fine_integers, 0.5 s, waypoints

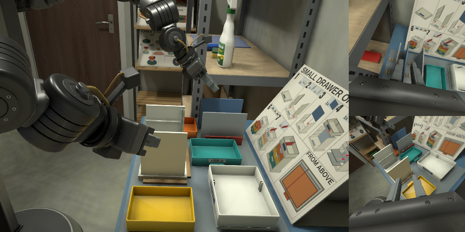R 657 -211 1063, 33 74 -59, 91 -41 0, 30. L 784 203 1030, 70 11 -71, 15 -99 0, 20. Base. Camera 766 -617 1332, -12 88 -46, 99 16 4
65673,-21108,106268,-20383,-13251,-10338,3019,78370,20268,102994,-28367,-2178,-11766,2040,0,0,0

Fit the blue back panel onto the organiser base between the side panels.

65668,-21188,106261,-20372,-13246,-10342,3019,81239,20741,97384,-28370,-2217,-11795,2040,1,1,0
